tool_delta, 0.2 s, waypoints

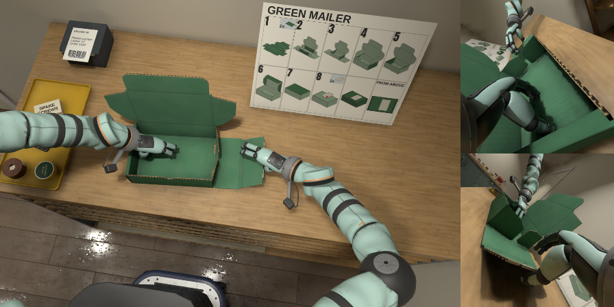R 62 911 320, -44 85 30, -70 -53 48, 51, tips 12 7 105, 18 70 105, 4 70 106. L -196 935 336, 1 100 1, -99 1 -13, 58, tips 12 -3 105, 18 -74 106, 3 -74 105. Base. Camera 950, 0 94 35, 100 0 0

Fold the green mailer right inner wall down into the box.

R503516488502502497499t501501500i500501499m500500500 L500502509500500500484t501491500i500504500m500503500 B500500500
